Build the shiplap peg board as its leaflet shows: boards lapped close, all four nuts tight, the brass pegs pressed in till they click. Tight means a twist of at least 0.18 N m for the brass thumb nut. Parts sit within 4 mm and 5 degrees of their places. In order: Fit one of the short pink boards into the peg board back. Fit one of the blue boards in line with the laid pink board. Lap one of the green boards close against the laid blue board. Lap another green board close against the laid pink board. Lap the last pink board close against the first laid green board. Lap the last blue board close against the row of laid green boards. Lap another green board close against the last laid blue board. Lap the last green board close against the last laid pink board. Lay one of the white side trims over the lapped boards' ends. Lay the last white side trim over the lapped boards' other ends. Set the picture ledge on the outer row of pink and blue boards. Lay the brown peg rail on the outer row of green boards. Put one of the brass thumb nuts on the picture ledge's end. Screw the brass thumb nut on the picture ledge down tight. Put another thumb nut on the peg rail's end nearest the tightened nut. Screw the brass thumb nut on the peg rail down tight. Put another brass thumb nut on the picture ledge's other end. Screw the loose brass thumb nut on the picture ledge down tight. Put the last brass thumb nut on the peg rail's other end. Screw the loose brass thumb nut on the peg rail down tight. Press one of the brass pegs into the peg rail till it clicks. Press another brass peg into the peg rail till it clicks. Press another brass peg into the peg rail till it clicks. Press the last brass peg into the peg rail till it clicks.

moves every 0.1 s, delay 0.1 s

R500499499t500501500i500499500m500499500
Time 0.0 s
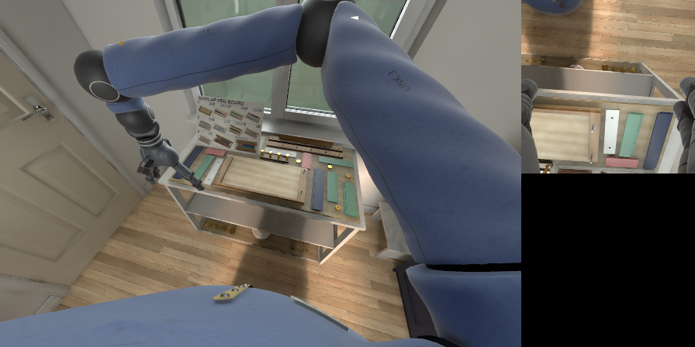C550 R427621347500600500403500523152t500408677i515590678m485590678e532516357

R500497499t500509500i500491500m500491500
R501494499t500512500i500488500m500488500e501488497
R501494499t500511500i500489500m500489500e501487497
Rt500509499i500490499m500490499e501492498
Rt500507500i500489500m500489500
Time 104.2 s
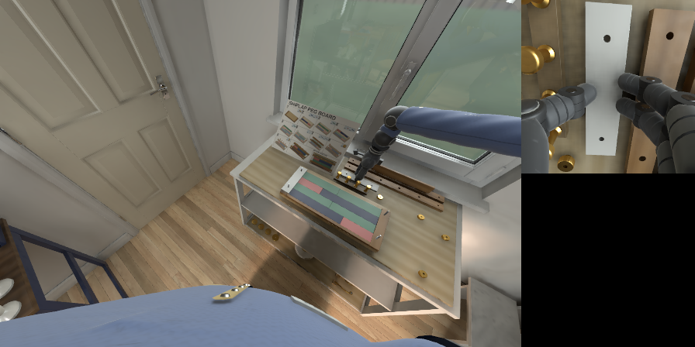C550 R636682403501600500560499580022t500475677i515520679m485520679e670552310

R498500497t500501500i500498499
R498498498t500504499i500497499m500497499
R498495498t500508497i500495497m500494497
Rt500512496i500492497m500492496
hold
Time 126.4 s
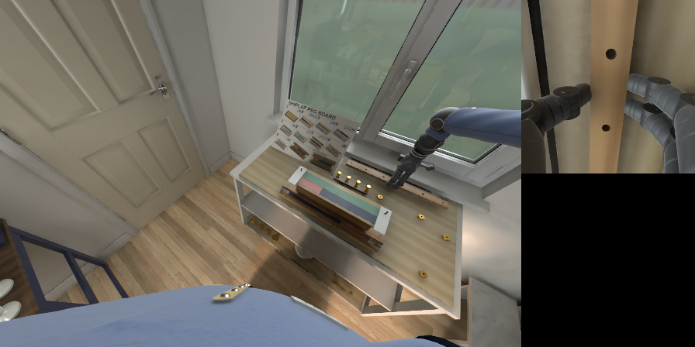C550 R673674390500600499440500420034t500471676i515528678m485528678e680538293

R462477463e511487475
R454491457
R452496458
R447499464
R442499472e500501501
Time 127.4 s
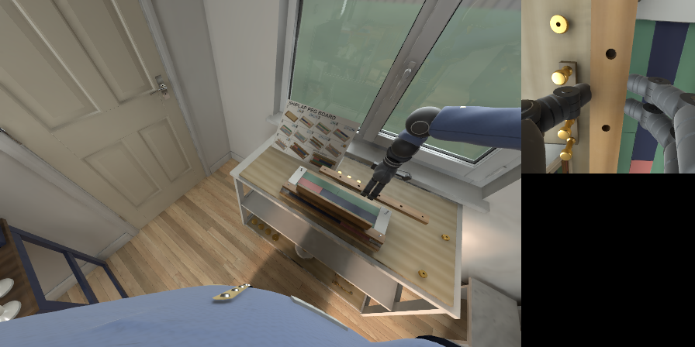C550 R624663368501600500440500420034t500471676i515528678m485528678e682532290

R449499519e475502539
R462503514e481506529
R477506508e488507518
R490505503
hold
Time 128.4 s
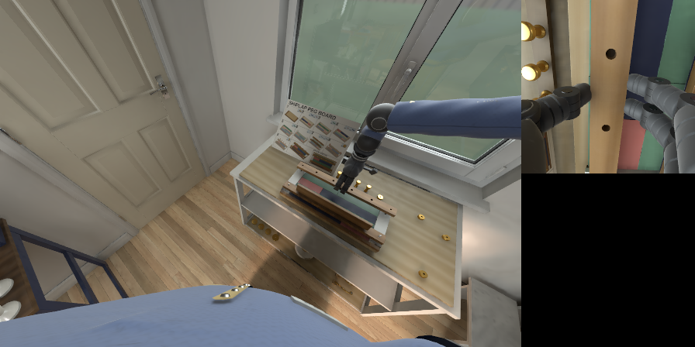C550 R601666377500600499440499420034t500471676i515528678m485528678e670533309

R499501500
R499500499500499500500
R499499499
R499499499
R499499499500501500500
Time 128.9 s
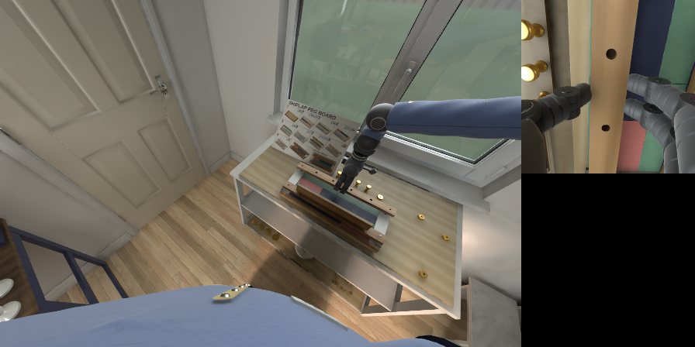C550 R601667377499600497440497420034t500471676i515528678m485528678e669534310

R499500500
hold
R499499499
hold
hold
R499501500
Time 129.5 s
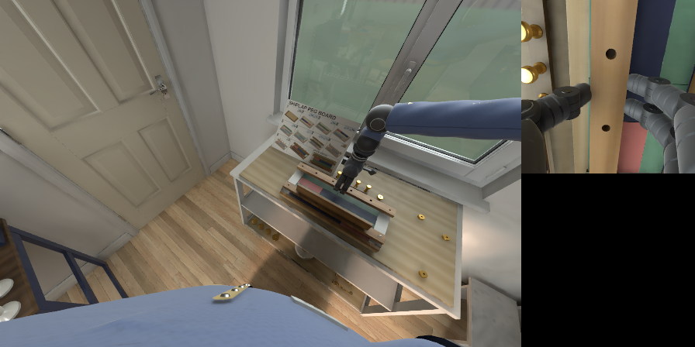C550 R601668377499600497440497420034t500471676i515528678m485528678e669534310

R499504500
R499505499
R499505499
R499507499
R499509499
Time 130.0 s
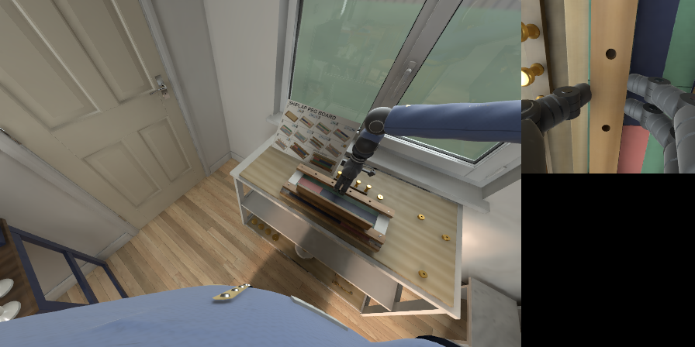C550 R601671377499600497440497420034t500471676i515528678m485528678e669536310

hold
R499500500
hold
hold
Rt500515495i500486496m500487496
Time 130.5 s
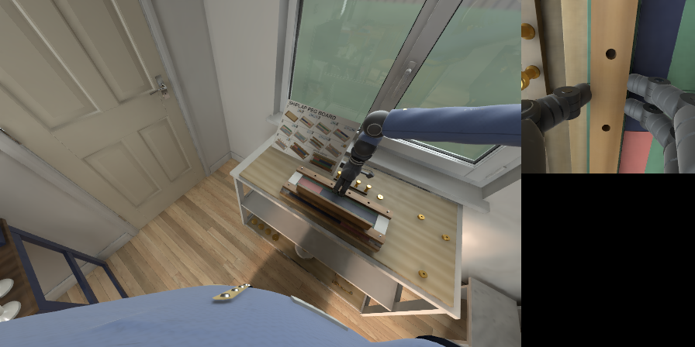C550 R601673377499600497440497420034t500471676i515528678m485528678e669538311

Rt500505499i500495499m500495499
R499497499t500499500i500501500m500501500
R499496499t500498500i500502500m500502500
R499493500t500497500i500503500m500503500
R500488500t500502499i500497499m500498499
R504482499500498500500t500510498i500491498m500491498
R511480497500496500500t500518495i500485496m500485496e507488489
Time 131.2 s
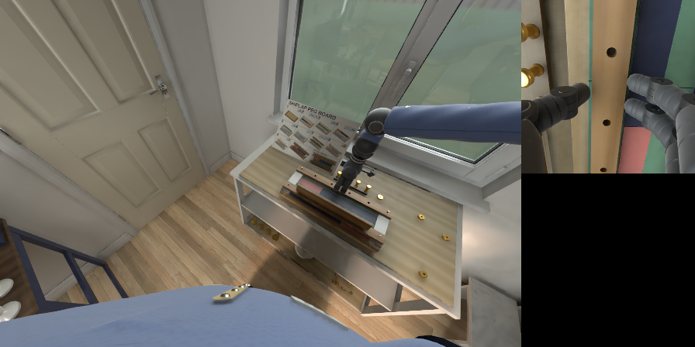C550 R601670377499600497440497420038t500469676i515529678m485530678e669537310

R529485496501492500500t500500501i500498501m500499501e513488480
R546493495501487499500t500500501i500499501m500500501
R558498493501483499500t500492503i500506502m500506502
R563499493501481499500
R564498493501481499500m500502501e519498467
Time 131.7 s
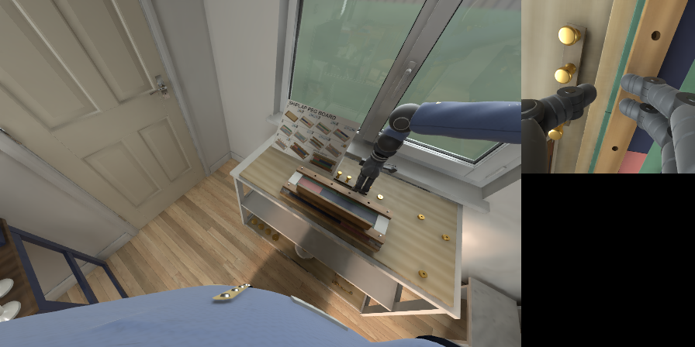C550 R623666375500600498458498409027t500475676i515524678m485525677e677532299

R562500493501482499500e516498470
R555507494501484499500e514510475
R546517494501486499500e513523479
R528522497500492499500
R512522498500497499500
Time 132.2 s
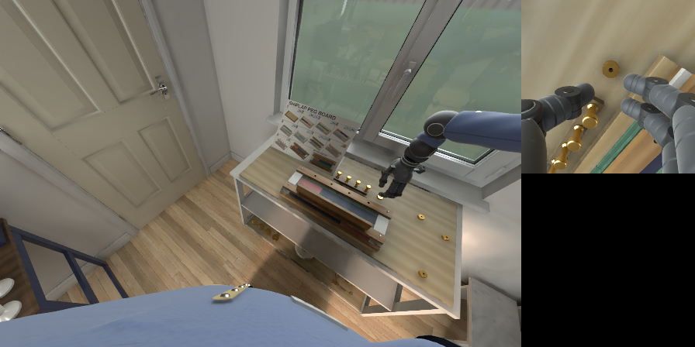C550 R652671373500600499487499401031t500473676i515526678m485526678e686535283

R501513500
hold
R498497499501500500500
hold
R499499499
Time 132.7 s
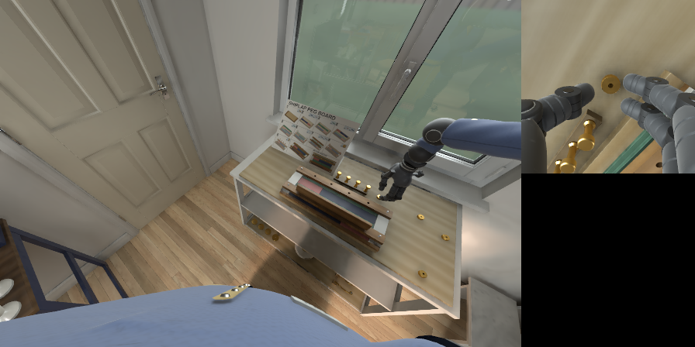C550 R653676372500600499488499401031t500473676i515526678m485526678e686539283

R498504500
R498508500
R498511499
R498512499
R498511499
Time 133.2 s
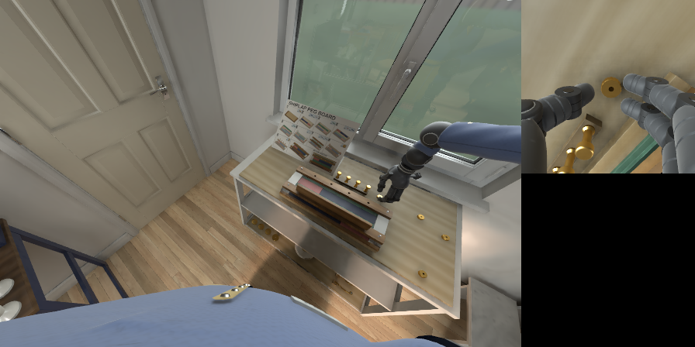C550 R653680372500600499488499401031t500473676i515526678m485526678e686541284

R499507500t500503500i500496500m500495500
R499503499t500504500
R499501499i500495500m500494500
Rt500504500i500495500m500495500
Rt500504500i500495500m500495500
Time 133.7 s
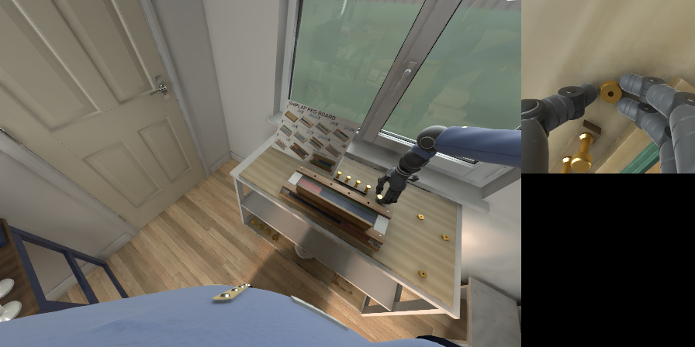C550 R653683372500600499488499401023t500477676i515522678m485522678e685543285

Rt500504500i500495500m500495500
Rt500499500i500500501m500495500
Ri500501500m500495500
Rt500506498i500495498m500495498
R499498499t500515495i500489496m500491496
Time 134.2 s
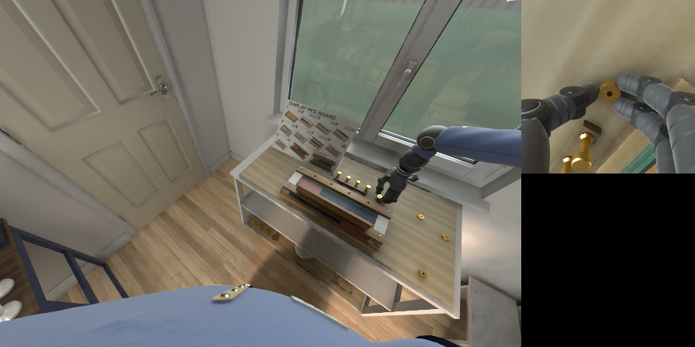C550 R653683372500600499488499401018t500477676i515519678m485517678e685543285

R499494499t500521491i500485494m500487494
R499484499t500516494i500488496m500489496
R498472497i500487496e502488494
R493460489500497500500e505481486
R486455478500493500500t500511496i500489496m500491497e507480479
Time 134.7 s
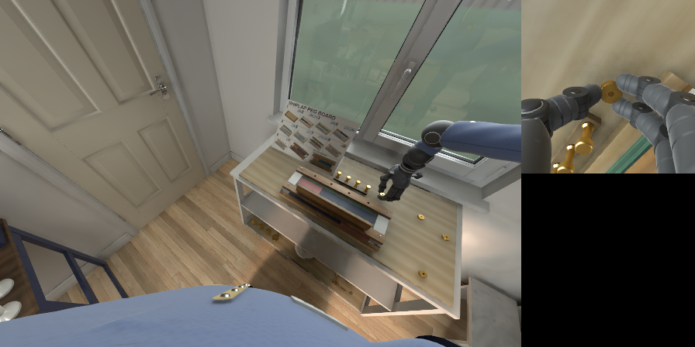C550 R652676371500600500488500401013t500481676i515518678m485516678e686540282

R478464463500489500500t500512495i500488495
R472479450499485500500t500514494i500487495m500489496
R468491444499483500500t500516493i500486494m500488495
R467497443499483500500t500517493i500485494m500487495e509501472
R466499442499483500500e507502475
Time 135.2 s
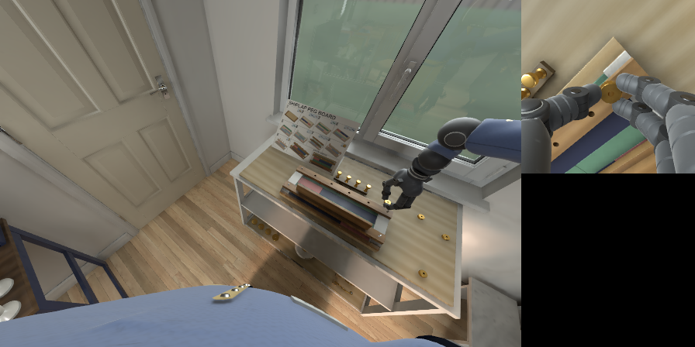C550 R640663350501600501512501401013t500481676i515518678m485516678e692534267

R466499443499482500500e507505475
R468499446499483500500e507508476
R472501451498485501500e505507481
R479505464498490501500e503505489
R487508478499494500500
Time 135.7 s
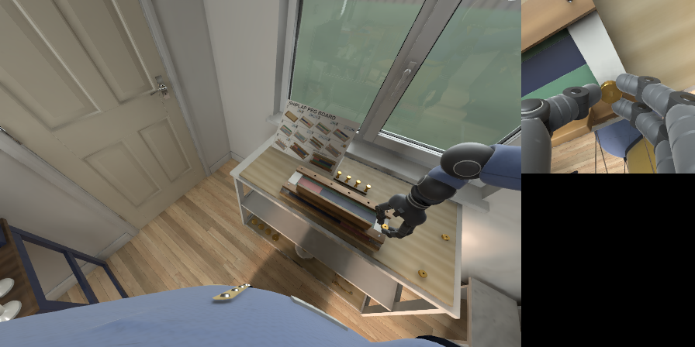C550 R625663323501600500540500408013t500481676i515518678m485516678e695535255

R493505490499497500500
R497501497
hold
hold
R499500499
R499501498500500501500
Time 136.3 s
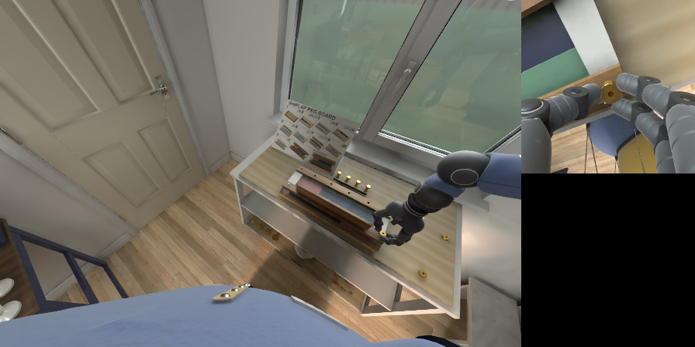C550 R622666319501600499543499410013t500481676i515518678m485516678e696537255

R499502498
R499502499501500500500
R499503499
R499503499
R499502499
